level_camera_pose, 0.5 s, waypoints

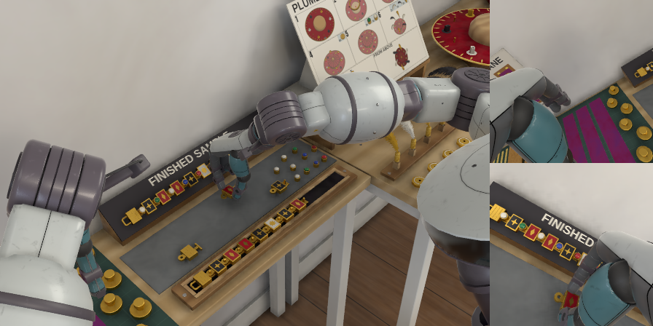R -76 861 942, -8 99 -8, -72 0 70, 12, tips 21 34 153, 23 80 155, 9 54 81. L -280 610 531, 0 100 0, 73 0 -69, 119, tips 22 14 152, 30 -130 154, 6 -130 154. Base. Camera 1689, -3 64 76, 100 5 0
R481715485492599492428500570012t500500500i500500500m500500500 L430653383500600500573500431119t500500500i500500500m500500500 B500500500

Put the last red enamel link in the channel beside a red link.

R506711484492599493432500573000t501509498i501492498m500501498
